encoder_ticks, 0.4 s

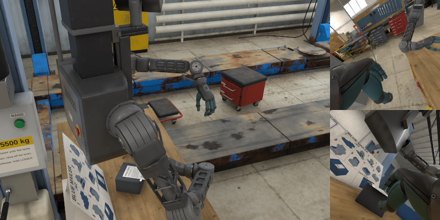R joints 18 20 -53 78 115 -96 -105, 231 8 897, -61 51 -61, -47 39 79, 32, tips 15 23 124, 21 71 125, 4 71 126, -12 72 122. L joints 70 42 -74 78 107 -69 -54, 576 164 1050, -9 -1 -100, -12 99 0, 43, tips 15 -18 124, 21 -76 126, 4 -76 126, -13 -77 122. Torso joints 468. Base. Camera -262 -973 1879, 41 76 -51, 88 -48 1
2257,2280,1443,2940,3359,953,854,32,15,23,124,21,71,125,4,71,126,-12,72,122,2841,2526,1205,2936,3268,1262,1437,43,15,-18,124,21,-76,126,4,-76,126,-13,-77,122,468,0,0,2048

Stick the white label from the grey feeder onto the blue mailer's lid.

2242,2279,1418,2974,3353,994,865,32,15,23,124,21,71,125,4,70,126,-12,71,122,2841,2526,1205,2936,3268,1262,1438,43,15,-18,125,21,-76,126,4,-76,126,-13,-76,122,467,0,0,2048
